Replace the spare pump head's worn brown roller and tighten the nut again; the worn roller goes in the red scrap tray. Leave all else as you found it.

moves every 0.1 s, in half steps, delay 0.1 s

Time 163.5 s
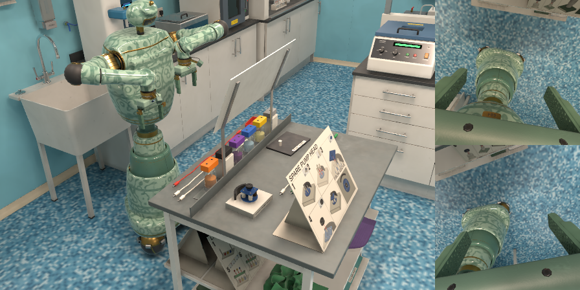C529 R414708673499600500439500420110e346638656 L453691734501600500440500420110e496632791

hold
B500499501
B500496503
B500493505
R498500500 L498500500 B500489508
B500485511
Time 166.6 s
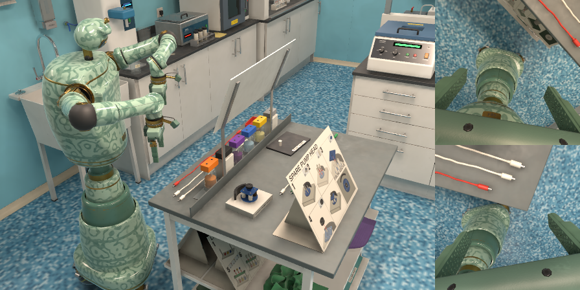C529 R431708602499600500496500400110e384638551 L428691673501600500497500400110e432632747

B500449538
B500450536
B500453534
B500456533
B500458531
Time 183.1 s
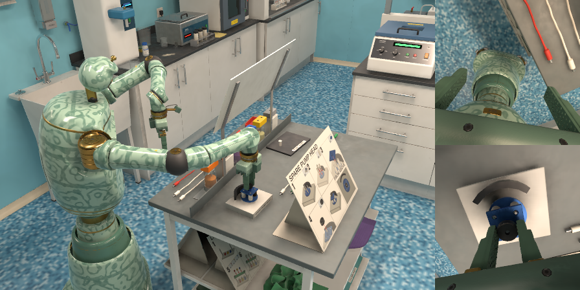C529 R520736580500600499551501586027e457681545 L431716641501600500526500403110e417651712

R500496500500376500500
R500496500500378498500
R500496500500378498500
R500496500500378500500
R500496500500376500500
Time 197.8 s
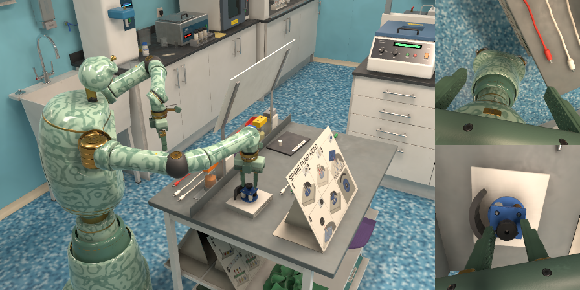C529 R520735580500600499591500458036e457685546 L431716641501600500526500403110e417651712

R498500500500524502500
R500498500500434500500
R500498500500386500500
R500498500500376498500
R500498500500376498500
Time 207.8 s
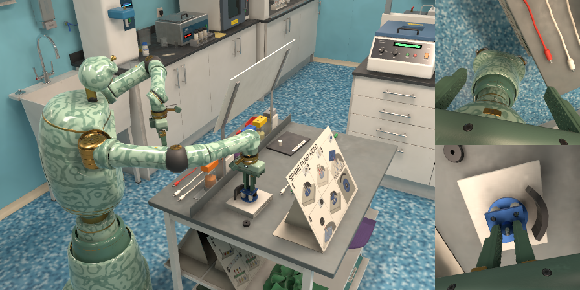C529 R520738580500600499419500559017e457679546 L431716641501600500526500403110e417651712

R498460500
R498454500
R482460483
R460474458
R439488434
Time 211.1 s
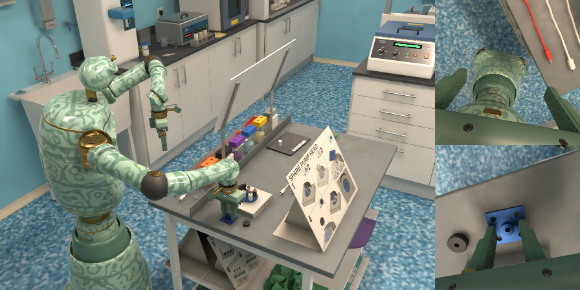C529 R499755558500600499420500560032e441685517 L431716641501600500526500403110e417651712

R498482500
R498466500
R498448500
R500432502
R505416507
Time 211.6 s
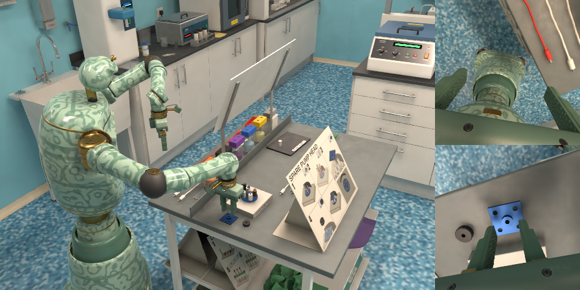C529 R498747558500600499420500560032e441682516 L431716641501600500526500403110e417651712

R516414516500508500497
R538432534500532500500
R559456551500556500500
R572480563500566500500
R573494565500564500500
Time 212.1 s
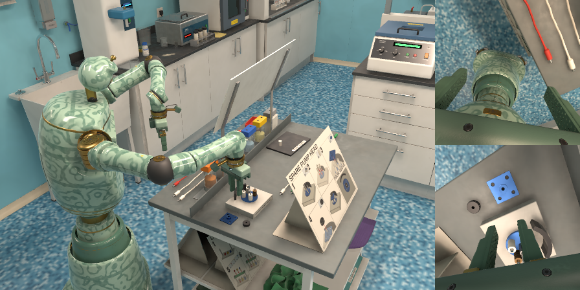C529 R508730566500600499439500580029e446675524 L431716641501600501526500403110e417651711

R572500563500560500500
R564500558500554498500
R546502543500542498500
R530500527498528498500
R514500512498514498500
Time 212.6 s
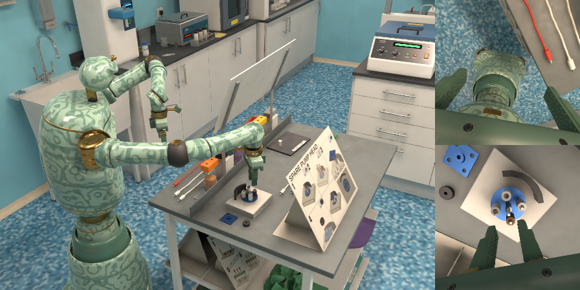C529 R523730579499600500479500598029e458676550 L431716642501600500526500403110e417651711

hold
hold
R500500498
hold
hold
R500518500
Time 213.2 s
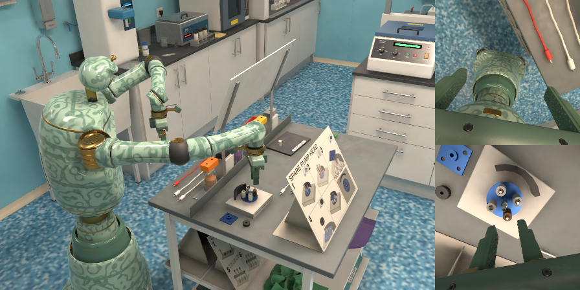C529 R525730581500600499485501599029e458676554 L431716641501600500526500403110e417651712

R500536500
R500548500
R500546500
R500542500
R500534500
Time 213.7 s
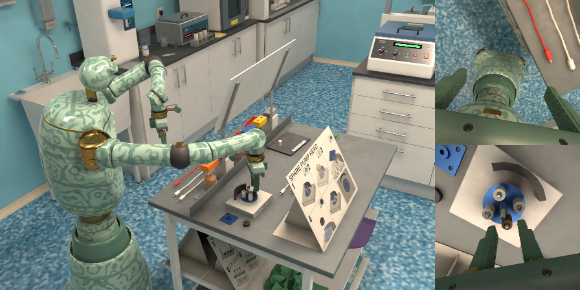C529 R525738581500600499485501599029e459681554 L431716641501600500526500403110e417651712

R500520500
hold
hold
hold
R498498500500500500481
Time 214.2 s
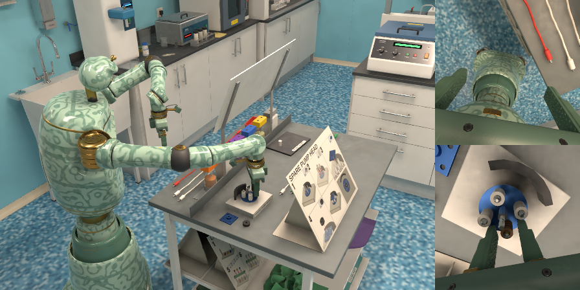C529 R526744581500600499485501599029e459684555 L431716641501600500526500403110e417651712

hold
hold
hold
R500490500
R500476500
R498462500
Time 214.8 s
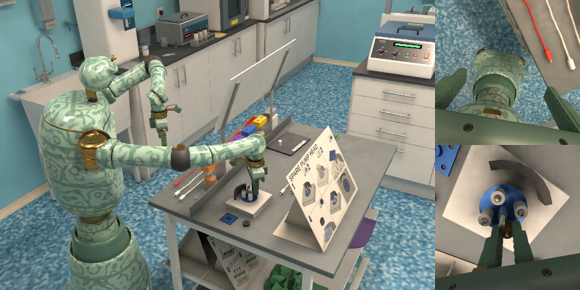C529 R526743581500600499485501599015e459683555 L431716641501600500526500403110e417651712

R498458500
R497452495
R496444489
R493446467500494500500
R485462435500482500500
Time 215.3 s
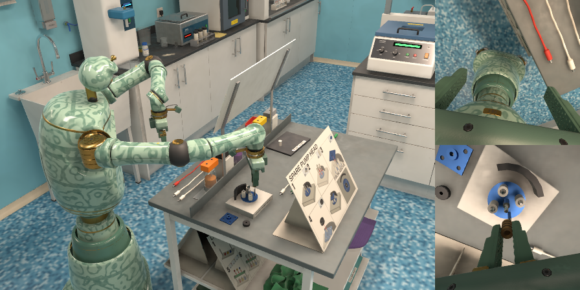C529 R525730579500600499485501599015e458677553 L431716641501600500526500403110e417651712

R479478406502474500500
R477484394502472502500
R477484394500472502500
R477482396498474500500
R477482394500474500500
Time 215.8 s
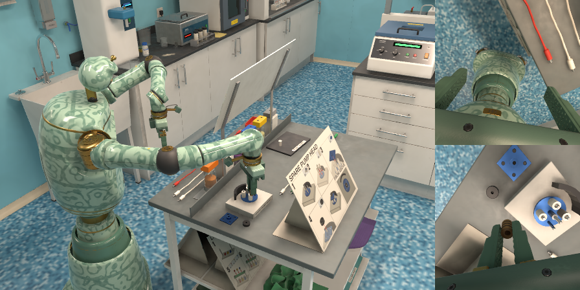C529 R520725554500600500462500593015e452673535 L431716641501600500526500403110e417651712

R477482392500472500500
R479484392500472500500
R479484394498472500500
R477484396498474500500
R477482394498474500500
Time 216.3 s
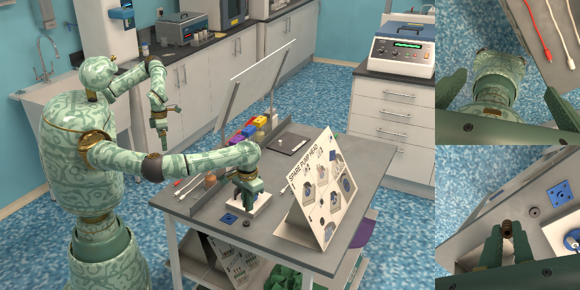C529 R515721529500600500442500582015e443671520 L431716641501600500526500403110e417651712

R477484394500472502500
R478484398500474502500
R482486415498478500500
R487488435498482500500
R492494460498490500500
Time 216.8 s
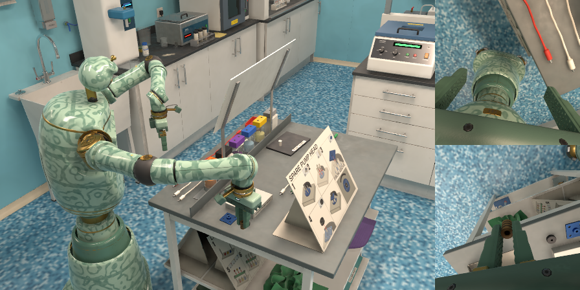C529 R509717503500600500425499567015e439669515 L431716641501600500526500403110e417651712

R496496485498496500500
hold
hold
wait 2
B501503498
B502507496
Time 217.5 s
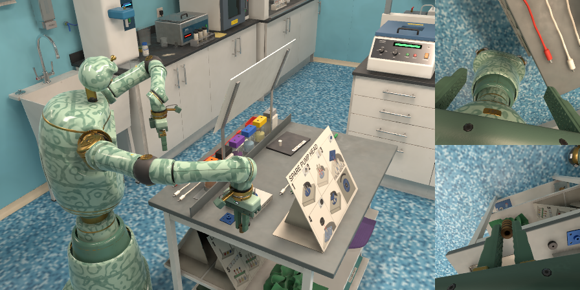C529 R508716497499600499422500563015e438669515 L431716641501600500526500403110e417651711

B502511494
B503514493
B504518491
B505522488
B506525486
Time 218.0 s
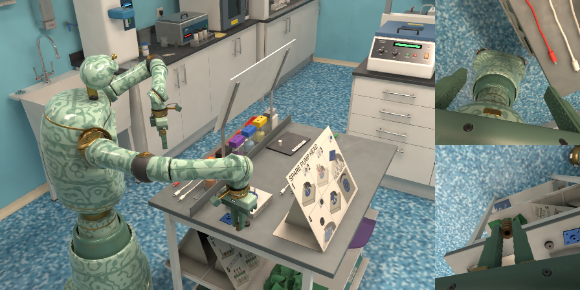C529 R506716500500600499423500564015e436669519 L431716645501600500524500403110e419651716

B506528485
B507532483
B508535481
B509539479
B510542477
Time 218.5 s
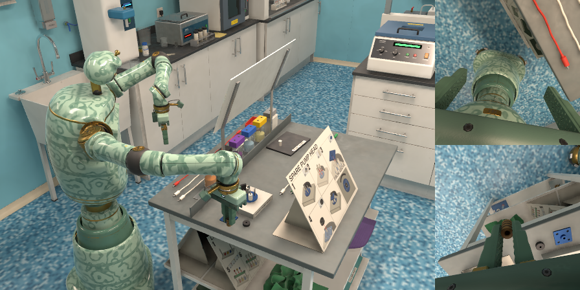C529 R497717507499600499428500569015e429669530 L432716656501600500518500402110e424651727

B511545476
B512548474
B512550472
B513554471
B514557469
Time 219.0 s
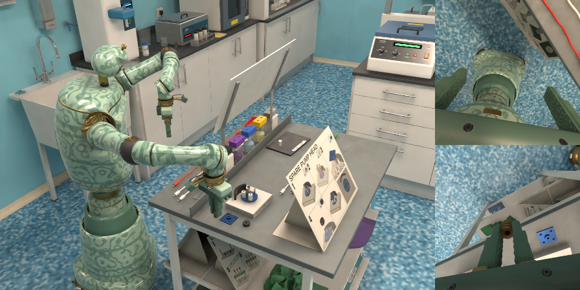C529 R487717518499600499434500575015e421669547 L435716673501600500509500400110e434651745

B515559468
B515560468
B515563466
B516565464
B517566464
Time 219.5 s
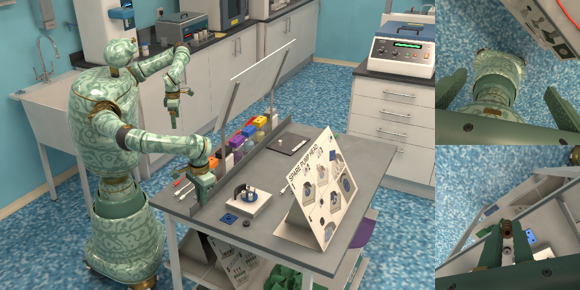C529 R474717534499600500443500582015e412669571 L441716694501600500497500400110e448651766

B518569463
B518570462
B518572460
B518573460
B519574460
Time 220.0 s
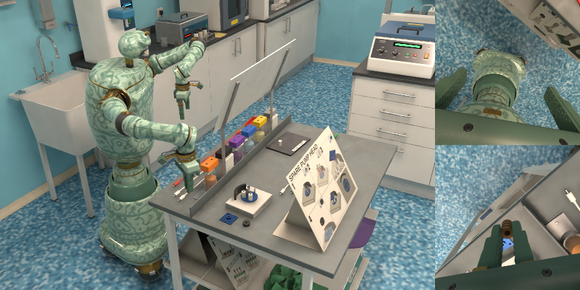C529 R462716555499600500455500589015e406669600 L451716718501600500483500401110e468651787

B519575459
B519576459
B520577458
B520576458
B520577458
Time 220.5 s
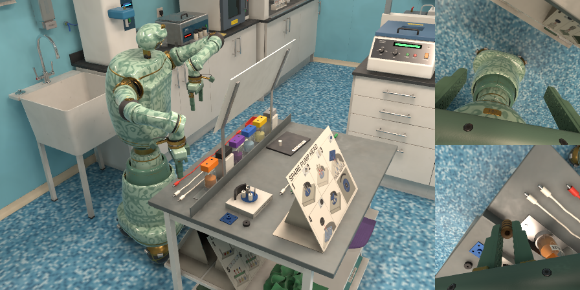C529 R452716579499600500469500595015e403669632 L466716742501600500469500405110e493651808

B519576459
B519576459
B519577458
B519576459
B519575459
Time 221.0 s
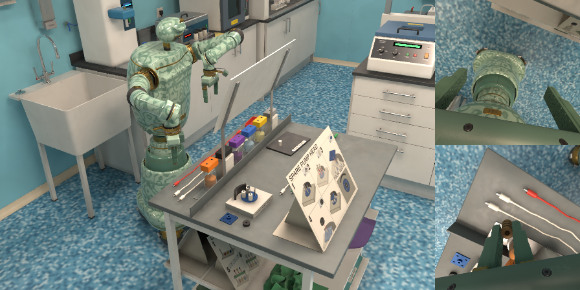C529 R446716605499600500484500599015e406669664 L484716764501600500455500411110e521651825

B519574460
B519574460
B518572461
B518569462
B518569462
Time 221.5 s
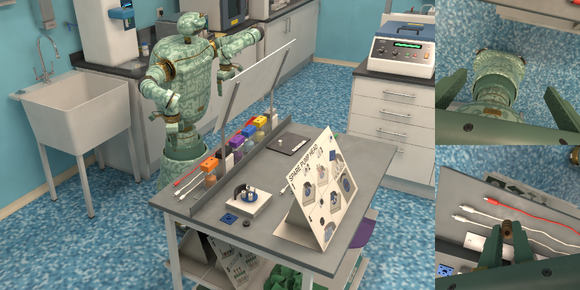C529 R444716631499600500499500600015e413669695 L505716782501600500442500418110e550651837

B517568463
B516565465
B516563466
B515561467
B515560468
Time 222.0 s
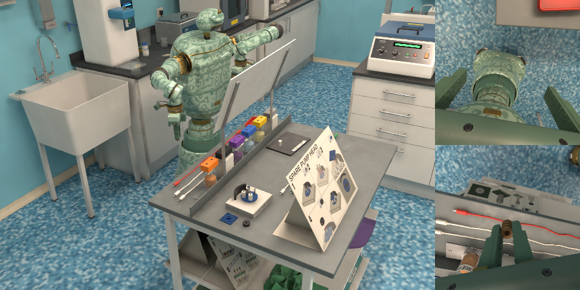C529 R445716653499600500512500599015e423669721 L526716795501600500432500427110e578651844

B514556469
B513554470
B512551473
B512548474
B511546475
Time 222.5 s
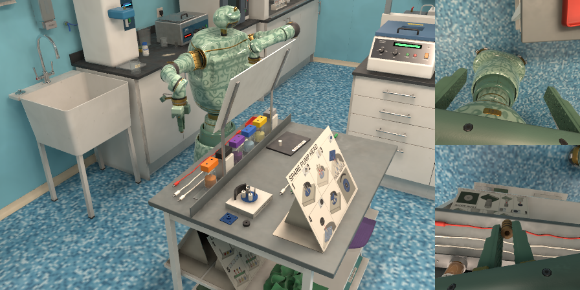C529 R448716671499600500522500598015e434669743 L543716804501600500425500434110e602651847

B510542477
B509539479
B508536481
B508533482
B507529484
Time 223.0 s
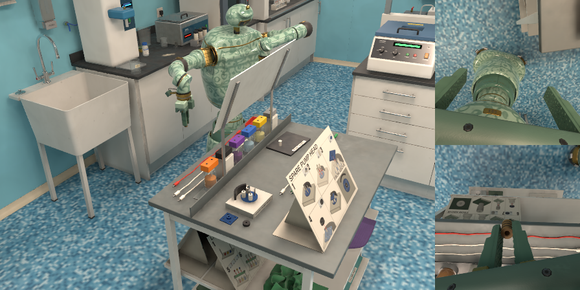C529 R452717686499600500531500595015e444669757 L559716810501600500419500441110e620651847

B506526486
B505522488
B504518490
B503515492
B502512494
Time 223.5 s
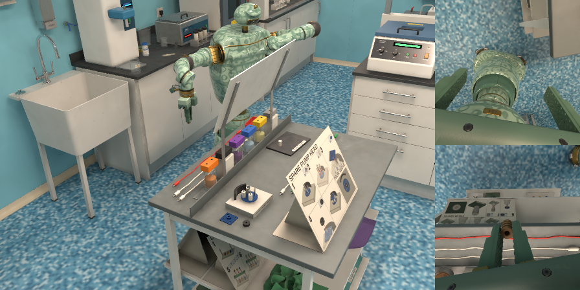C529 R455716694499600500536500593015e450669766 L568716812501600500416500445110e630651847

B502508496
hold
B501502499
R498500500 B501502498
B502505496
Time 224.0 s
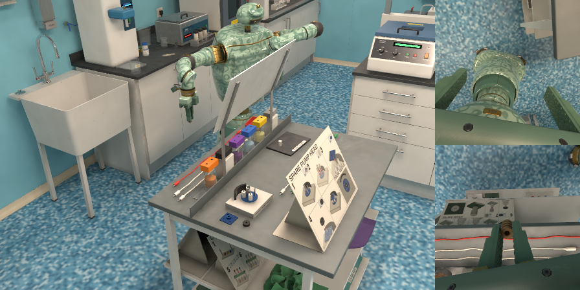C529 R456717696499600500537500593015e452669768 L570716813501600500416500447110e633651846

B504508495
B506510493
B507513491
B508516489
B509518488
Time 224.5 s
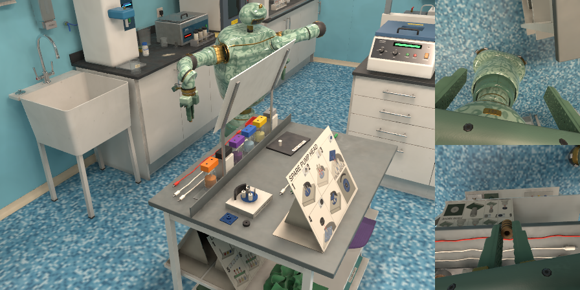C529 R457717698499600500539500592015e455669770 L573716812501600500414500448110e637651844

B510520486
B512523484
B514526483
B515528481
B515530479
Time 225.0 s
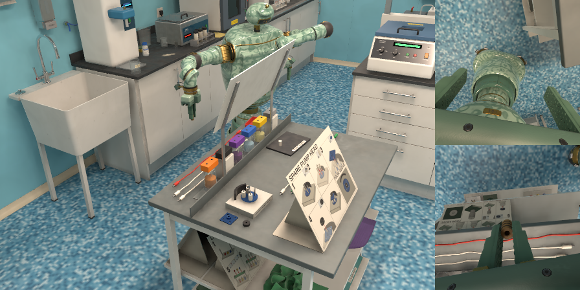C529 R459717703499600500544500590015e461669775 L582716811501600499412500453110e647651839

B517532478
B518534476
B519536475
B520538474
B522540473
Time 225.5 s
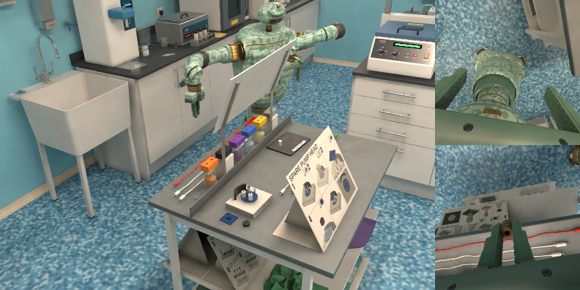C529 R463717710499600500551500586015e471669781 L595716807501600499408500461110e662651830

B523542471
B523544470
B524545469
B525546468
B526548467
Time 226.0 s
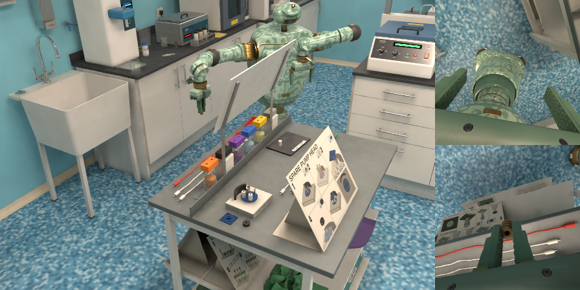C529 R470716718499600500560500580015e485669789 L611716801500600499404500470110e681651817

B526549467
B527550466
B528551465
B528551464
B529553463
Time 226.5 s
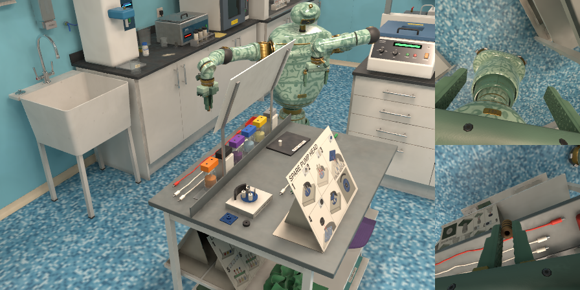C529 R479716727499600500569500572015e503669795 L629716792500600499402500482110e700651799

B529552464
B529554463
B529554462
B530554462
B530554463
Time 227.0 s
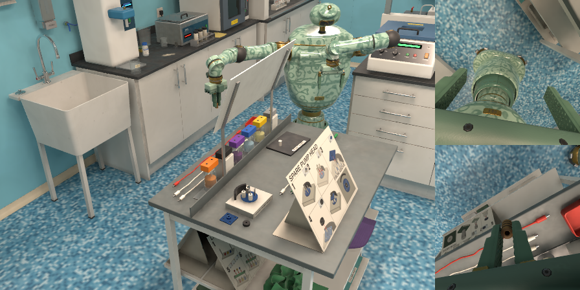C529 R488717735499600501578500563015e522669800 L645716781500600499400500495110e718651777

B529554463
B529554463
B529554463
B529553464
B529553463
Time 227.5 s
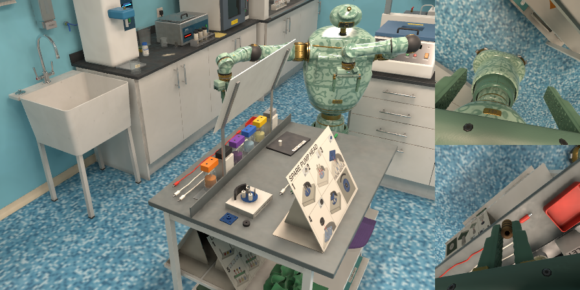C529 R502716743499600501586500551015e542669802 L663716765500600499400500510110e734651753

B528551464
B528551465
B527550465
B527549466
B526548467
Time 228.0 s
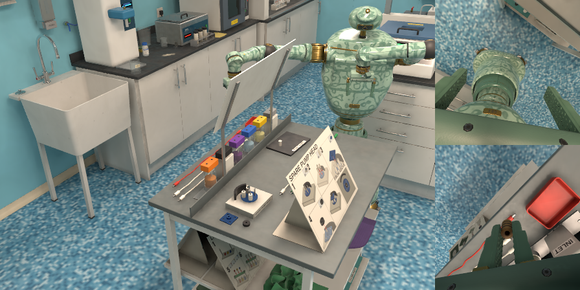C529 R514716748500600501592500539015e562669801 L677716749500600499403500523110e745651727

B525547468
B524546469
B524544469
B523542470
B522541472
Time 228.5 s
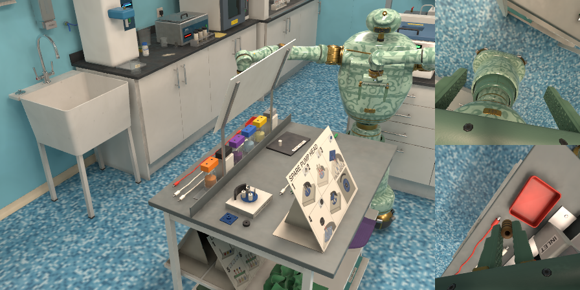C529 R525716751500600501596500528015e579669798 L687716733500600499406500534110e752651703

B521539473
B520538474
B519536476
B518534477
B516531479
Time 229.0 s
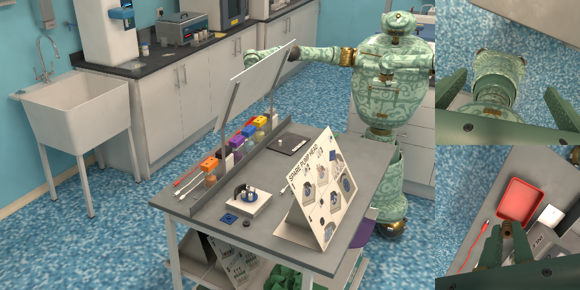C529 R534716753500600501598500519015e593669794 L694716720500600499409500542110e756651683

B515529480
B514527482
B513524483
B512522485
B510519487
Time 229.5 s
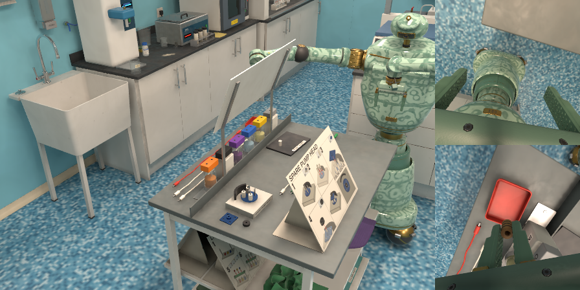C529 R542716753500600501599500511015e603669791 L699716708500600499413500549110e758651668

B508517488
B507514490
B506512492
B505509494
B504507496
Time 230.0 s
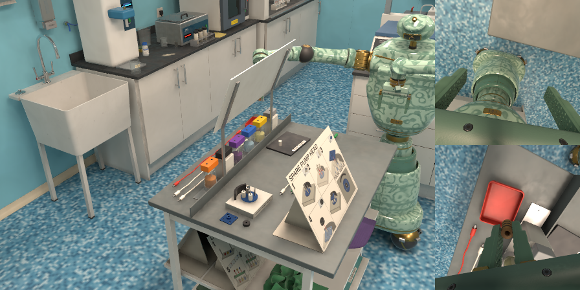C529 R546716754500600501600500507015e609669788 L701716702500600499415500553110e758651659

B502504497
hold
hold
hold
hold
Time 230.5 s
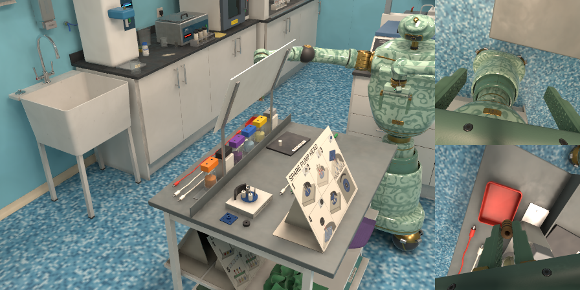C529 R547716754500600501600500506015e610669788 L701716700500600499416500554110e758651657

R500510500496504499500
R496522499490508501500
R492538499482512499500
R490548499478516499500
R488552498476518500500
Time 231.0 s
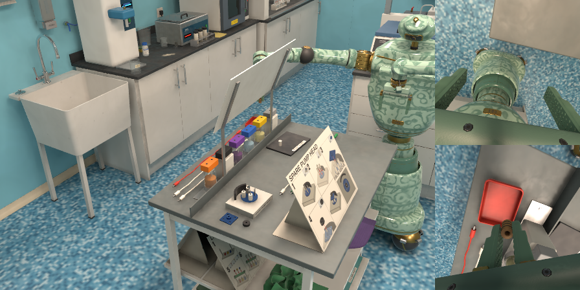C529 R546721753500600494600500501015e610672790 L701716700500600499416500554110e758651657

R486554498473518502500
R486552498473518502500
R488546500475518502500
R490536499481514503500
R494524501488508502500
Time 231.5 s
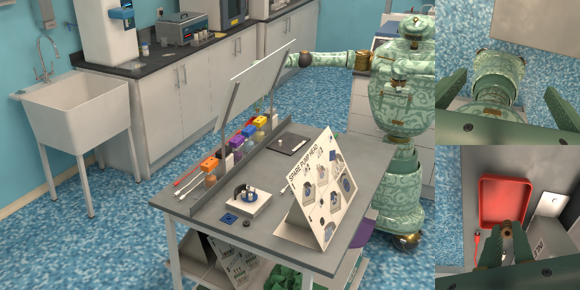C529 R543735753496596474599500485015e610680799 L701716700500600499416500554110e758651657

R498512500494504501500
hold
hold
hold
R500518502
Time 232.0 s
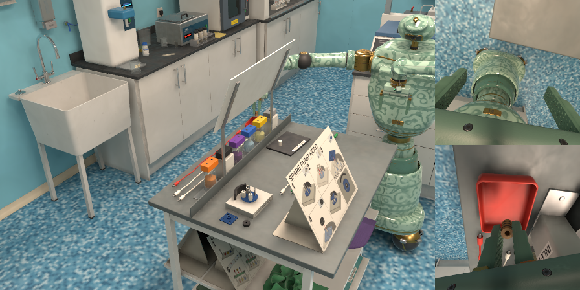C529 R542738753494595468598500481015e610682801 L701716700500600499416500554110e758651657

R500540502
R500552500
R502550500
R502536500
R502522500
